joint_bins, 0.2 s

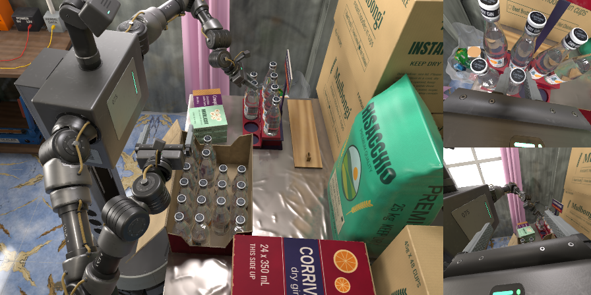R joints 44 55 -5 140 -43 37 -82, 328 -158 552, -11 99 -7, 99 12 11, 110. L joints 87 77 -112 128 -37 -54 -47, 498 461 214, 70 19 -69, 26 -97 0, 29. Torso joints 803. Base. Camera 585 -768 1279, -11 62 -78, 98 20 1

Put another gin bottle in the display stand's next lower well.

128 128 128 128 128 128 128 255 124 128 127 126 137 127 121 0 128 128 128 128
